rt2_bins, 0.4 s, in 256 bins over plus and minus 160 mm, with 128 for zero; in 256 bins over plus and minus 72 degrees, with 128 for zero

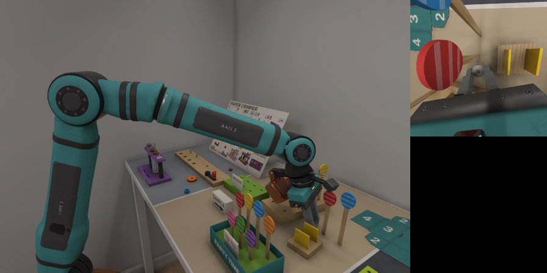R 569 -571 835, 11 -28 -95, -99 4 -13, 24. Base. Camera -48 -721 1281, 71 63 -31, 66 -75 -4

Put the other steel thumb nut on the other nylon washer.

0 126 142 177 128 128 132 213 128 128 128
